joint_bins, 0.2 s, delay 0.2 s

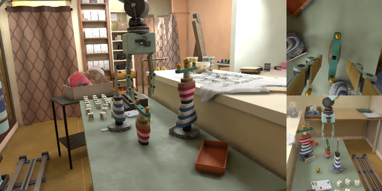R joints 31 51 90 0 39 -121, 773 -443 226, 0 0 -100, -100 1 0, 68. Torso joints 254. Base. Camera 503 -1323 416, 29 93 -22, 95 -31 -4

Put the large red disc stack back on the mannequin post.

128 137 128 128 119 128 98 128 128 128 128
